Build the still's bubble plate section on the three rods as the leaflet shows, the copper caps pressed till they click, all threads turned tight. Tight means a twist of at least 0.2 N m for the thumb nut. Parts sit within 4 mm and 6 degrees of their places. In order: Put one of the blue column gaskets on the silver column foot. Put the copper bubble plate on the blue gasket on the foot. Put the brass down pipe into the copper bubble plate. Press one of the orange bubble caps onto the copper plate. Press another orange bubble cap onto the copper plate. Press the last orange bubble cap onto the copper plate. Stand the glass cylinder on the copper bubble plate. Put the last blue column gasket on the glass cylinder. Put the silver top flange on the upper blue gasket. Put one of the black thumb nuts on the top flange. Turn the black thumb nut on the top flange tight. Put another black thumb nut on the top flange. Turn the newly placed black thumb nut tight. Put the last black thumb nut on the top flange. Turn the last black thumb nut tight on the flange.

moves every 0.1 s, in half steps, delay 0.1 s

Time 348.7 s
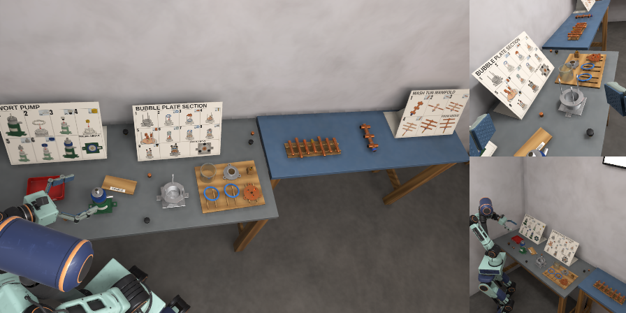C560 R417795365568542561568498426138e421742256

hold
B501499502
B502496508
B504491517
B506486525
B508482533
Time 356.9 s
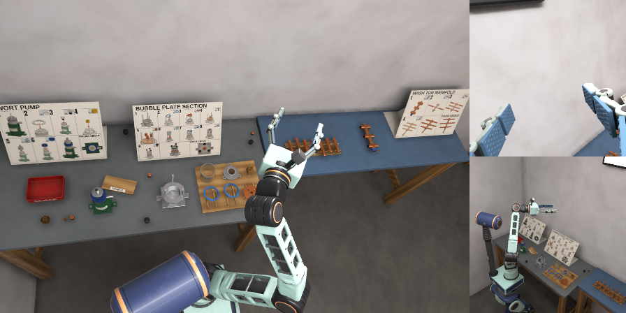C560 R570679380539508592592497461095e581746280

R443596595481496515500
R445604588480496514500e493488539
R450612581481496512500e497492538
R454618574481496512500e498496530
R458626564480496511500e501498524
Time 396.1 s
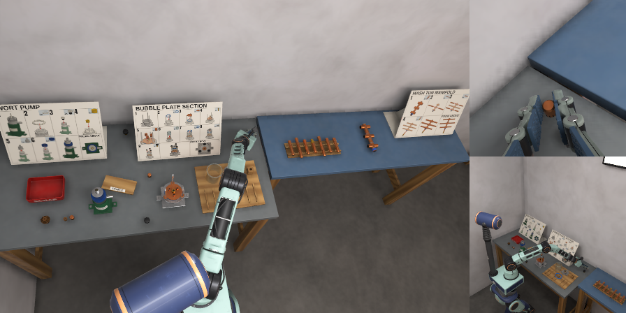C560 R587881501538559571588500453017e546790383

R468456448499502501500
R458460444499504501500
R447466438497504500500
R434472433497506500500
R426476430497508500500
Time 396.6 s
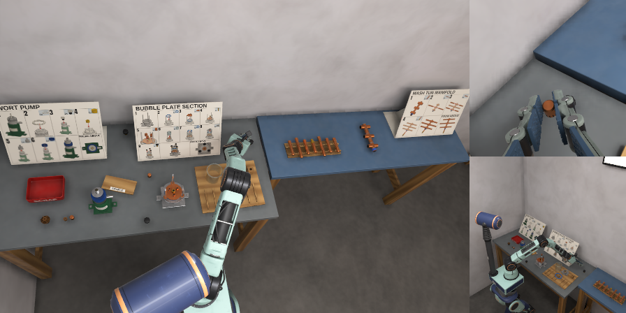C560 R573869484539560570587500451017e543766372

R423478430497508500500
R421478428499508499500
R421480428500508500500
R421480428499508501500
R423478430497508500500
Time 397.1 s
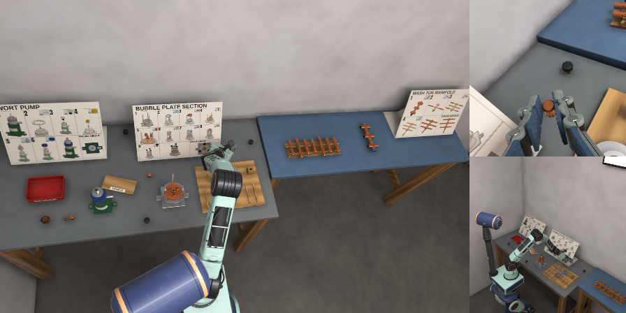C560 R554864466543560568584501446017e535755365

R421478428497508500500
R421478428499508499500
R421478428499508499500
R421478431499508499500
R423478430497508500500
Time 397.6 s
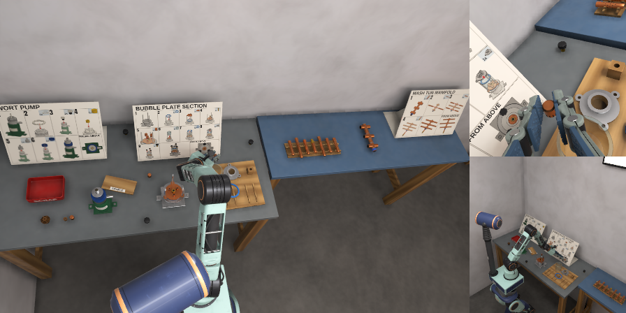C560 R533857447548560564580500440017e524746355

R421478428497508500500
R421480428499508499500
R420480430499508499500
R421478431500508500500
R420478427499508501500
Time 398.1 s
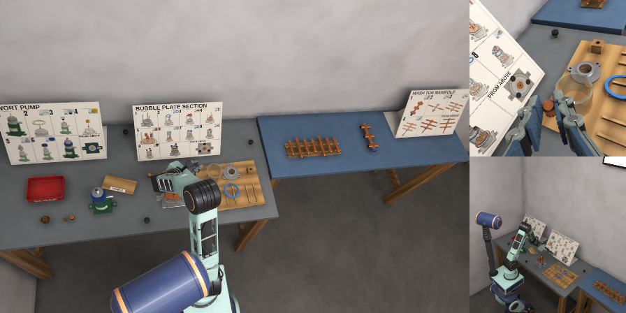C560 R512851428552560561576500435017e515741347

R424482431497508500500
R432498440499508499500
R444518449499506499500e470516515
R463538466
R481552482
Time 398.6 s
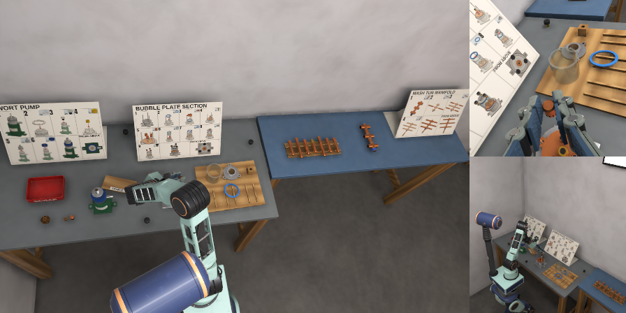C560 R495851411555560558572500431017e506740343

R493558493
R499558499
R501554499
R499546499499500501500
R499528499
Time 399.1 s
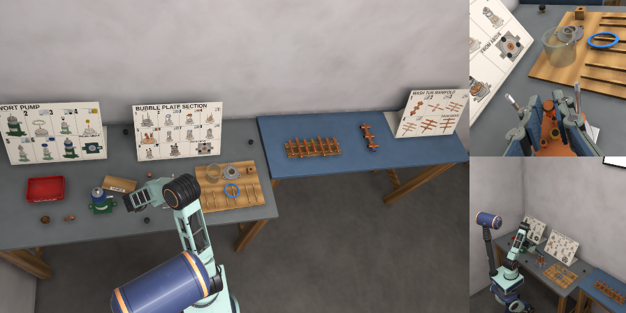C560 R493866410556561557572500430017e499749353

hold
hold
hold
hold
R500508500
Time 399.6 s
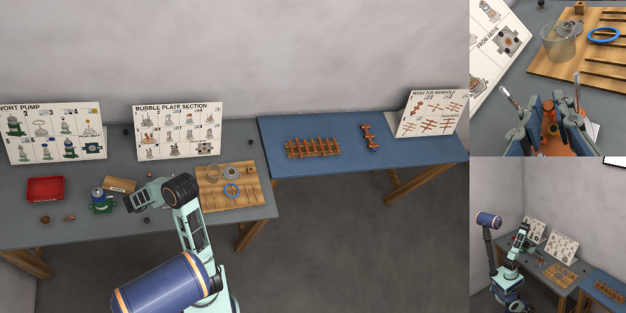C560 R493868410555561557572500430017e498751354

R500514500501500499500
R500516500
R499516501
R500516500
R500520500
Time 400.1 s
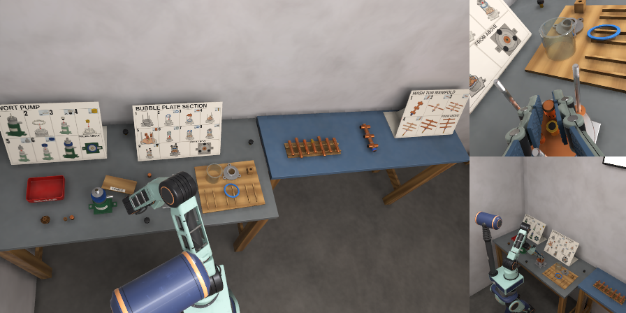C560 R493872410556560557572500430017e496754357

R501514501
R500508500
R500510500
R500512500
R500512500499500501500
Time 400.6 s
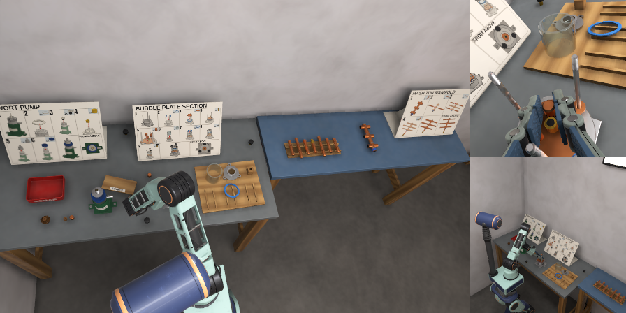C560 R493874410556560558572500430017e495755358

R501510501
R501508501
R501504501
R501500501
R501496501
hold
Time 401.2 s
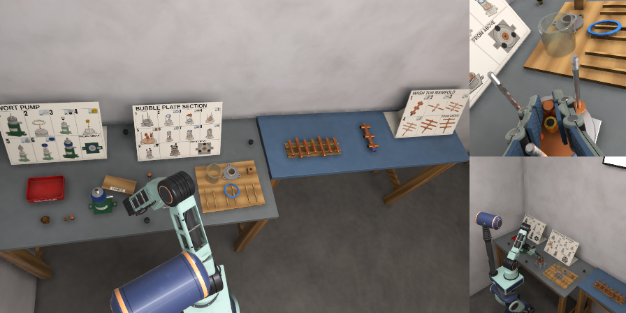C560 R493874410556560557572500430017e495755358

R500496500
hold
hold
hold
R500498500500500500510
R500498500500500500506
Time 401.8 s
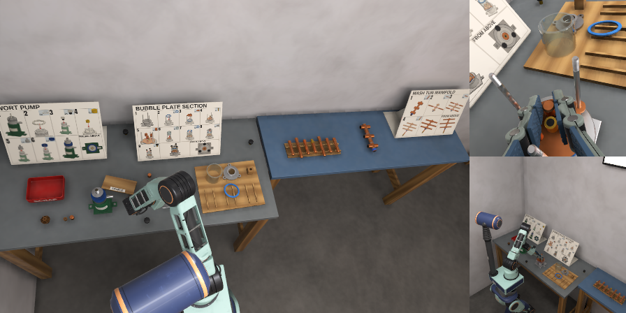C560 R493874410555560557572500430017e496755357

hold
hold
R500502500
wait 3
R486484485
R470468471
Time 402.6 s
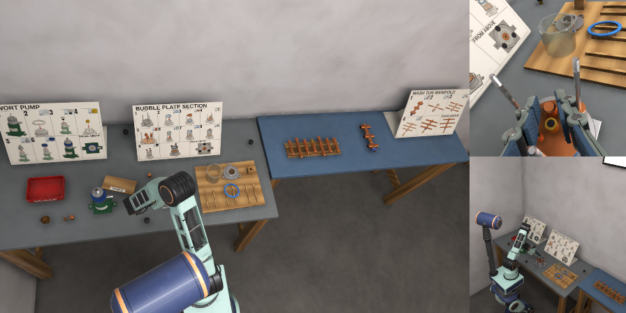C560 R493874410555560557572500430023e496755357

R462458462
R460458461e498480474
R460456461
R462458462
R457460463500498500500
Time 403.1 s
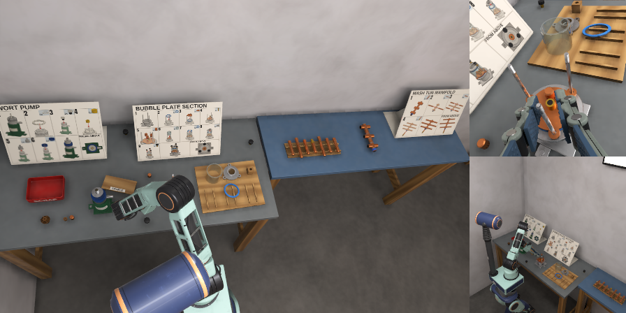C560 R484863400555561557572500430023e495749350

R454464472497494500519
R458484496493482501500
R464508526491472503500
R475528546490468504500
R480538555487466504500
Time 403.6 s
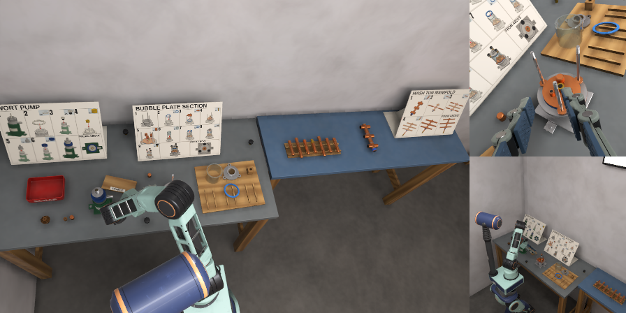C560 R472857397547563561580499440042e495745345

R484540556487466504500
R484538556489464505500
R483538557487464507500
R484540556487464507500
R483540557489464505500
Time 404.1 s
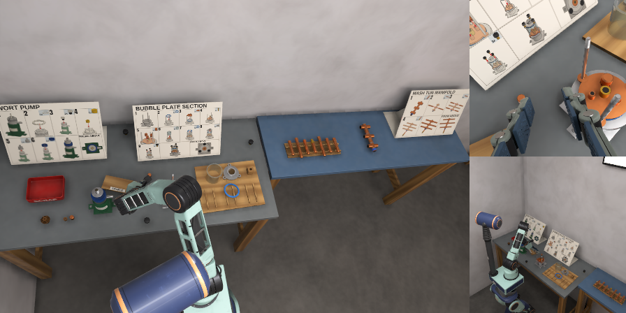C560 R467867412525572565595496469042e501747351

R484540556489464505500e534518536
R483540557489464505500
R483538555489466505500
R486534549490470507500
R490526539491476505500
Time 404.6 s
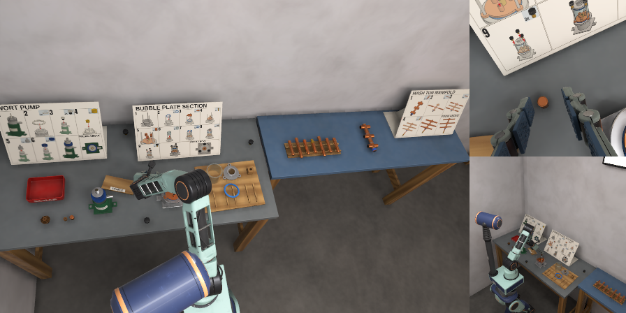C560 R462878427502580560600497501042e508752360

R495514524496486504500
hold
R500500500501498501500
R500500500
R500500500500500500500
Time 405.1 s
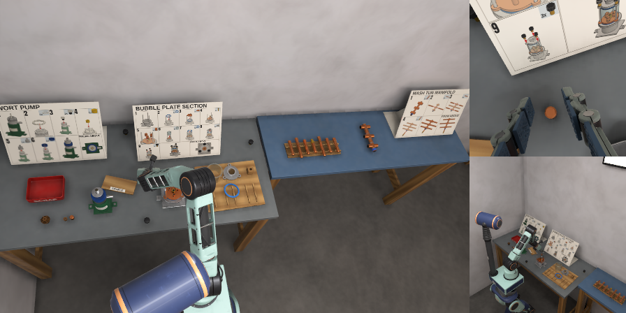C560 R461882433492582557599500513042e512755363

hold
hold
R497516500500500500487
R496532498
R496538498
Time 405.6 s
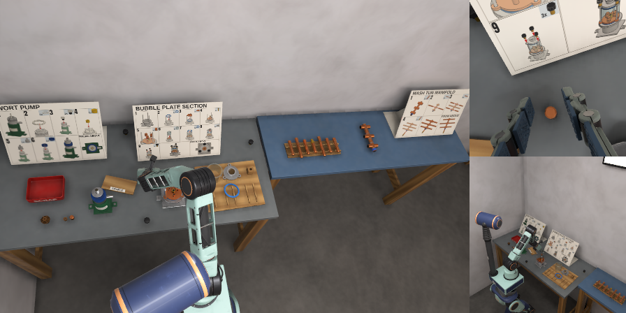C560 R461883433492582557599500513042e511756364

R499532499
R499518499
hold
hold
hold
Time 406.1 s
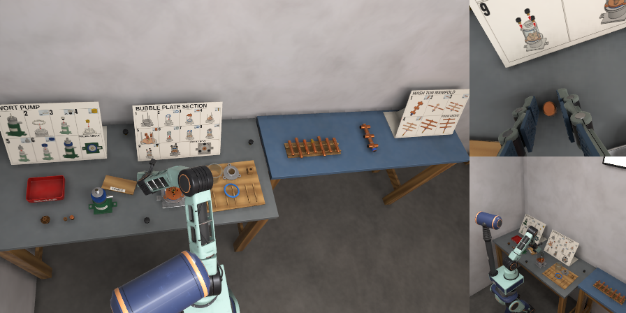C560 R460889433492582557599500513029e510761368

R500500500499500499479
hold
hold
hold
hold
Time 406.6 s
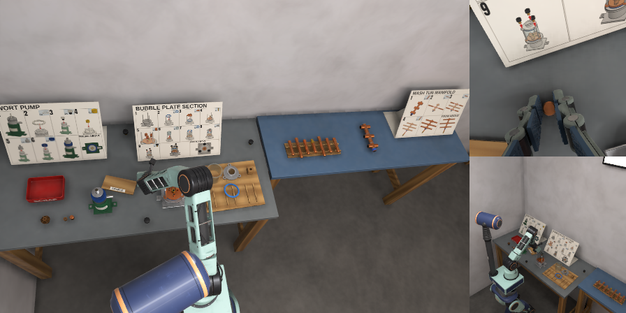C560 R460889433493582557599500513017e510760368

hold
hold
hold
R502478487
R504454475
R504440466
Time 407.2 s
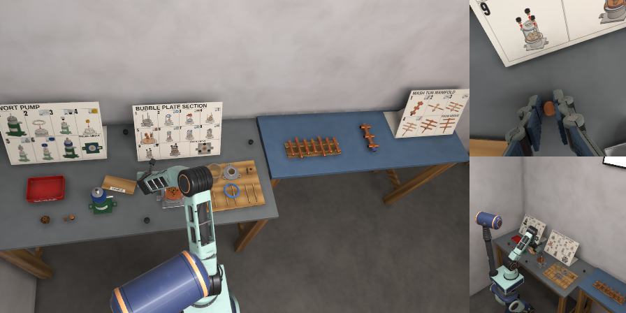C560 R460888432493582557599500513017e510759367

R505440465
R508440465
R512440464500502500500
R525442463500504500500
R539442460500506500500
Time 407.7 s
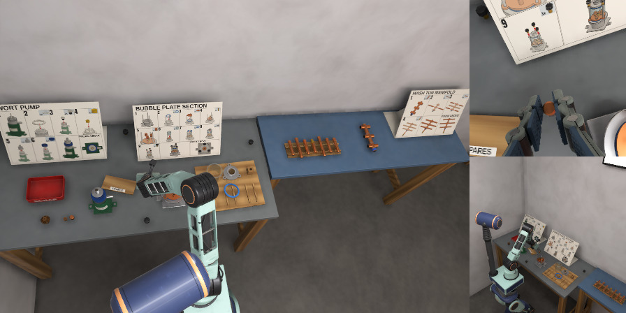C560 R462871422493582557599500513017e513745352

R558442456500506500500
R571442455499508499500
R576444456499510499500
R576450456500510500500
R572466460500508500500
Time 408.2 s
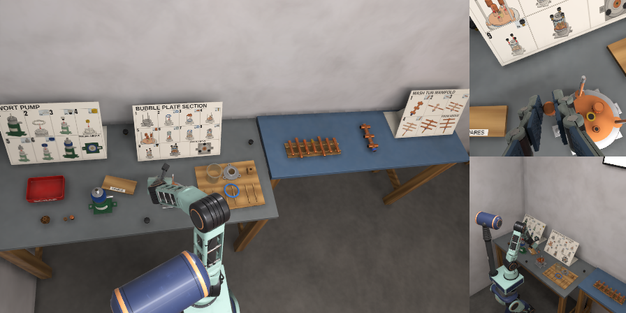C560 R478855410496582558600500507017e520731328

R562488466499508499500
R540522479
R520548489
R507560496
R501558499
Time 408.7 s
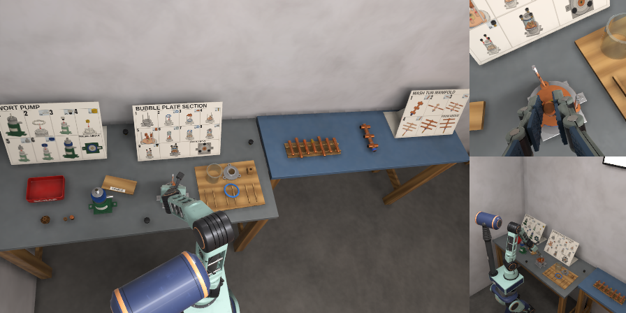C560 R492855402499582558600500502017e522728318

R499554499
R500544500
R500524500
hold
hold
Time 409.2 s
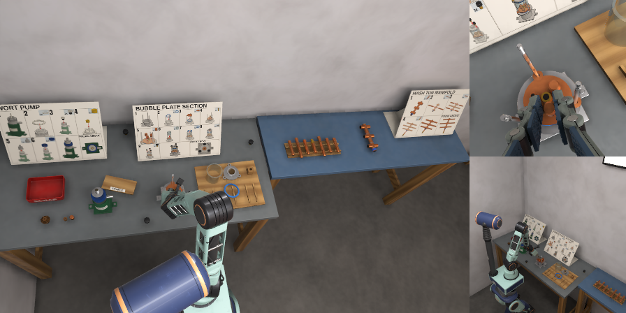C560 R492868403499582558600500502017e523733334

R500500500
hold
hold
hold
R501506501e507506513
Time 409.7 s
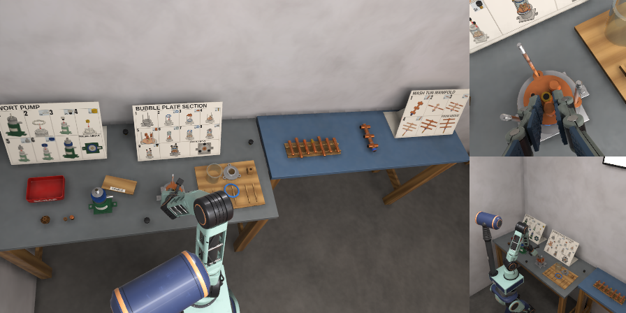C560 R492868402499582558600500502017e523733334

R501514504
R500518503
R499516501
R500514500
R500514500
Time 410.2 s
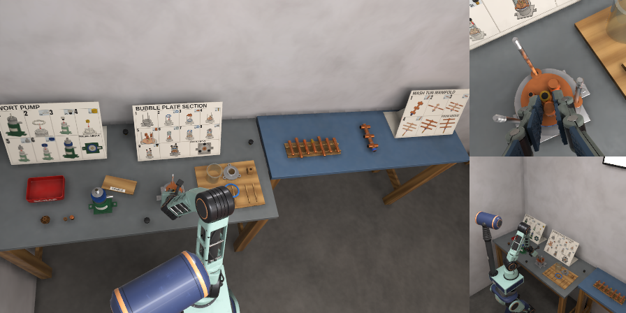C560 R492872403499582558600500501017e524735339

R500512500
R500508500
R500510500
R500512500
R500512500
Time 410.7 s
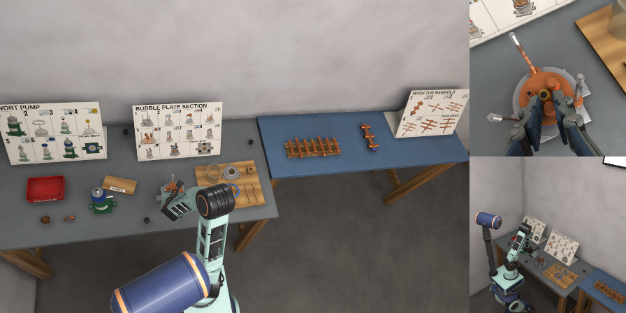C560 R492873403499581558600500501017e524737342

R500510500
R500508500
R500504500
R500500500
R500496500
hold
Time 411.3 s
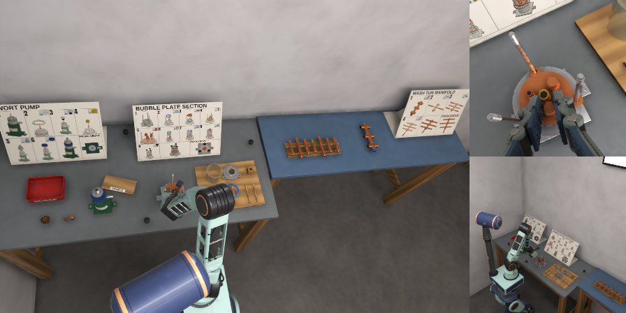C560 R492873403499582558600500501017e524737342

hold
hold
R500496500500502500510
R500496500500502500506
R500498500
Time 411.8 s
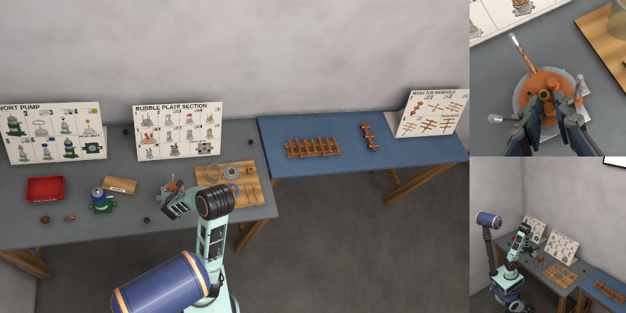C560 R492873403500582557600500501021e524736341

hold
hold
hold
R500474500
R500446500
R500430500
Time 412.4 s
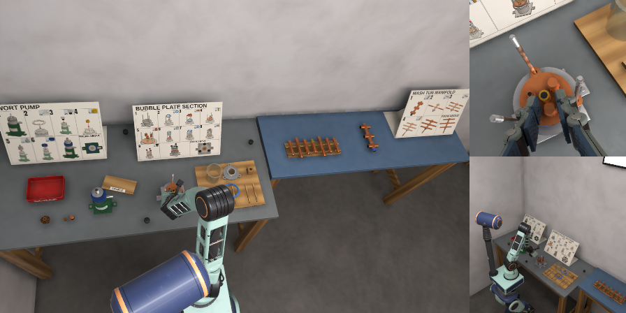C560 R492871403500582557600500501023e523735338

R500426503
R496426501500498500500
R493434498
R494460500500498500500
R499486501e507498487
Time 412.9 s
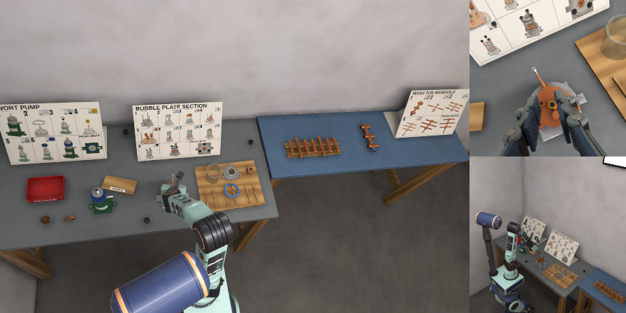C560 R491851403499582558600500502023e522727314

Re513502505
hold
Re510500507
hold
Re514502509
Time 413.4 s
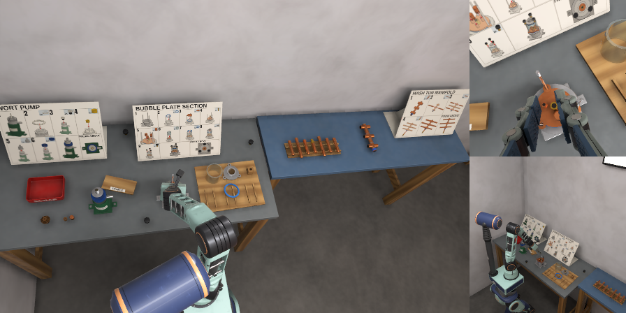C560 R491849403499582557600500502023e525727313

Re520502509
R500500500e522502512
Re524504513
Re529504516
Re536506521
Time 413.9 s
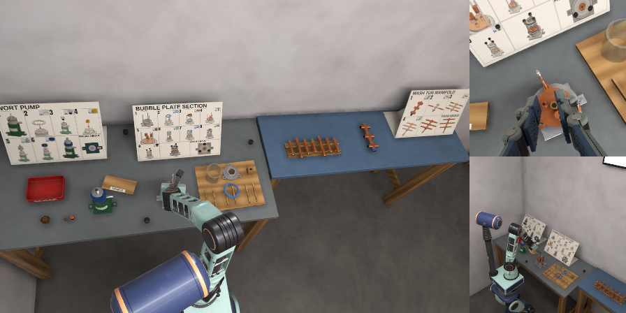C560 R491849403499582557600500502023e530728316

Re544510527
Re553514533
Re558520539
R494490500501498501503e554520528
R479460498501492501500e538506491
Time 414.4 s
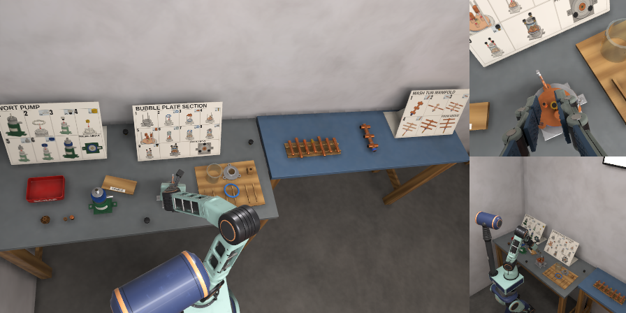C560 R491849403499582557600500502023e545732325

R458436493504486502500e532500473
R434432488506478503500e532504484
R416444483505472506500
R402464477507466507500
R395484470510462507500
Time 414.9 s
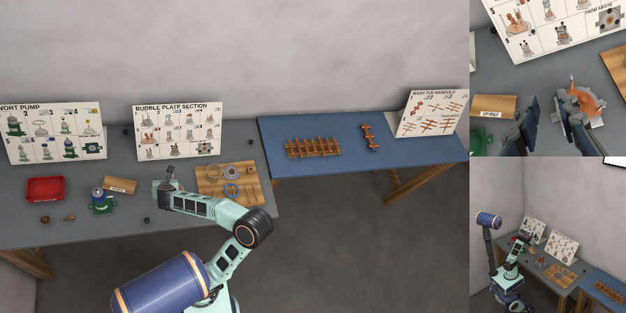C560 R478835400487580559598503518026e552733322

R393496469510462507500
R392500467508462509500
R392502467507460507500e442486497
R395502467507460507500e437486494
R393502466508462509500e455500523
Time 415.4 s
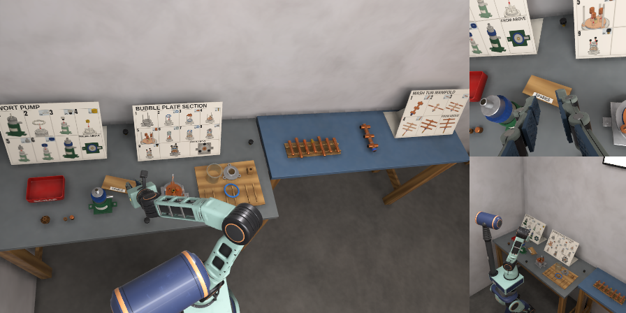C560 R449833391462573556586505551026e541731324

R393502466508460509500e480520563
R393500469508460509500e492534590
R393500469508460509500e487542597
R393502469508462509500e479548594
R393508469507462507500e472556593
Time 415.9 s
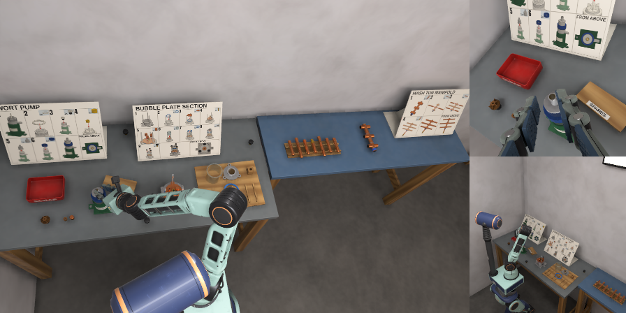C560 R419833382439566544561505579026e533736339

R396522469507462507500
R406542473507466507500
R423566476507470507500
R438582481505476506500
R457586486504484504500
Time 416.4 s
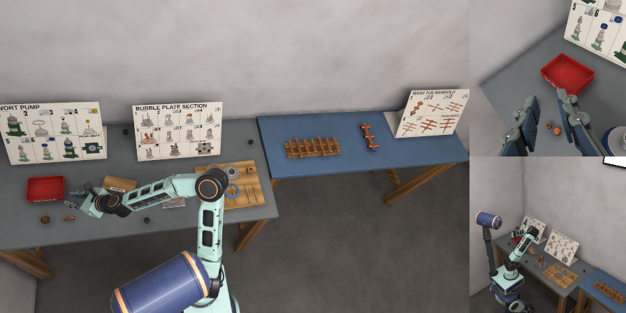C560 R393842374424560525533501594026e522755365

R472580491503488503500
R483572494
R490566495501496501500
R496562498
R500560500
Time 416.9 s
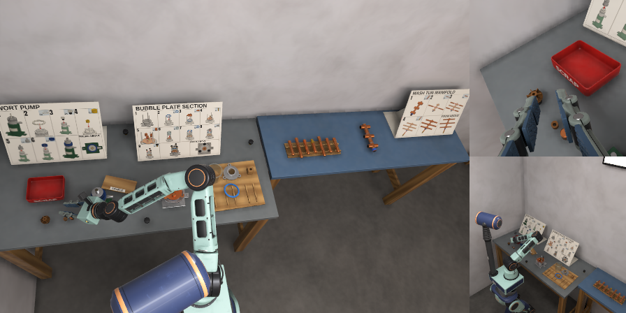C560 R385862372420557519523500597026e515779380

R499562499
R500560500
R500554500
R501542499
R501524499
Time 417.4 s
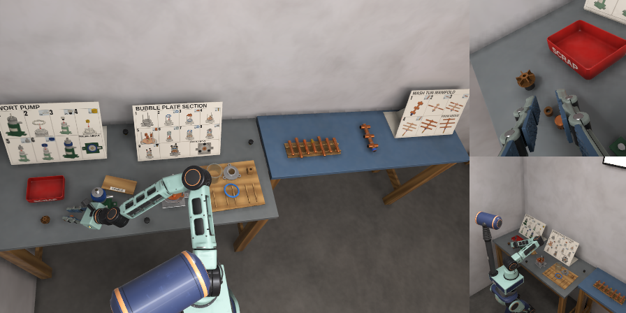C560 R385879372420557519523499597026e513795385

hold
hold
hold
R500518508497502500500
R500536514
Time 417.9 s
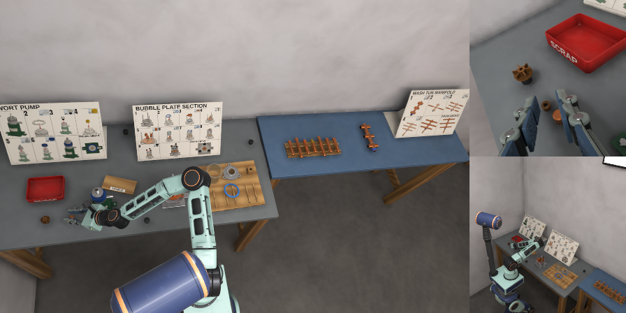C560 R385882372420557519523500597026e513798386

R500540511
R501534504500502500500
R500520500
hold
R500500500
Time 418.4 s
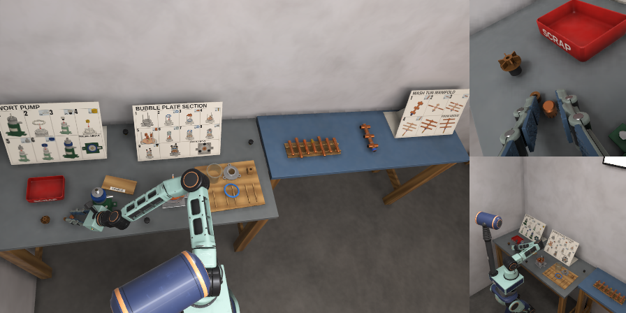C560 R385890374421558520525501597026e513807387

hold
R500500500500500500482
hold
hold
hold
hold
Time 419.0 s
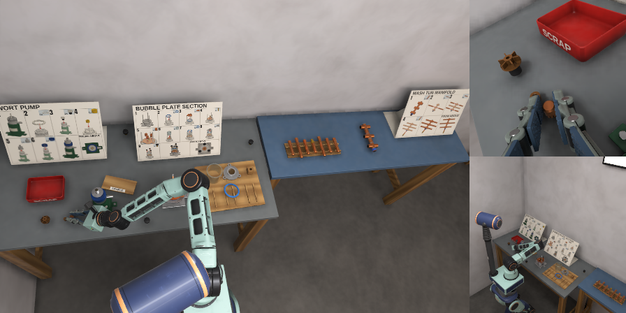C560 R385890374421558520525501597017e513807387

hold
hold
hold
R500474500
R500446500
R500432500
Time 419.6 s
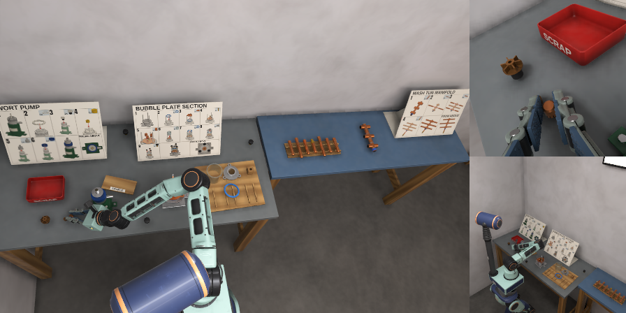C560 R385886374420557520525501597017e513805387

R501430501
R504428502
R508426503
R515418505
R524412508
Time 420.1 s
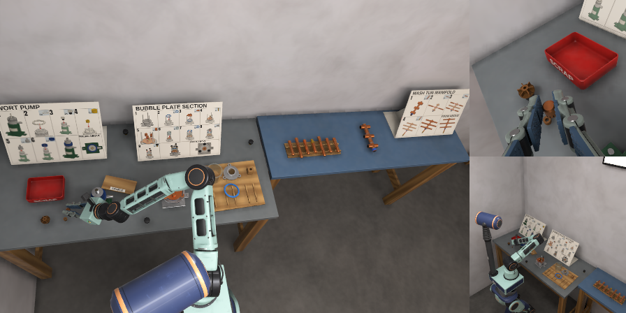C560 R387866374421557520525501597017e516785383

R531404512500502500500
R538404514
R549410517500502500500
R560420520500504500500
R576438528500504500500
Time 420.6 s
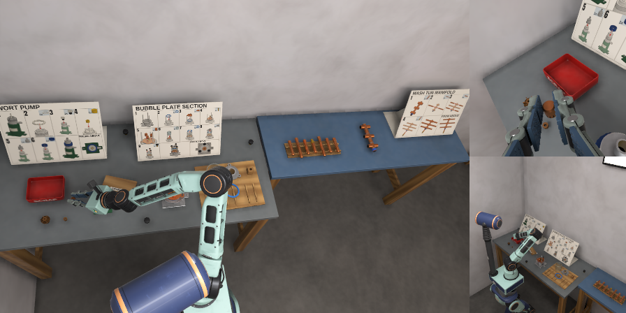C560 R400839378421557522527501596017e531754364

R588460532500504500500
R597480535500504500500
R599494535500504500500
R599498535500504500500
R601500537500506500500
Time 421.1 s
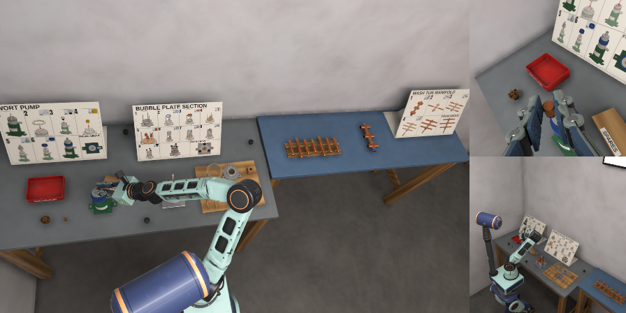C560 R423833387422558525531500595017e548747352

R602502536500506500500
R602502536500504500500
R599500535500504500500
R599500535500504500500
R602500536500506500500
